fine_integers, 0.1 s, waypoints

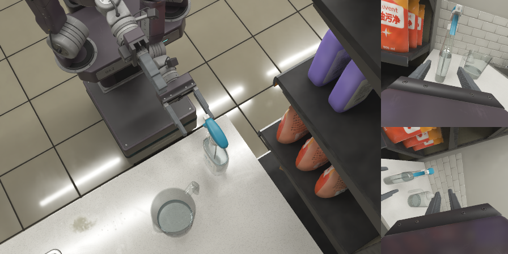R 495 -71 335, 99 -1 -17, 17 2 99, 24. L 548 -2 112, 99 -1 -11, -1 -100 0, 79. Camera 1000 -265 1398, -33 17 -93, 52 85 -2
49538,-7123,33472,13218,13383,11086,2403,54790,-187,11240,23398,-58,20848,7930

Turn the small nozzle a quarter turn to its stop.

49611,-7089,33488,13245,13371,11080,2403,52940,-192,11574,23597,-117,20640,7930
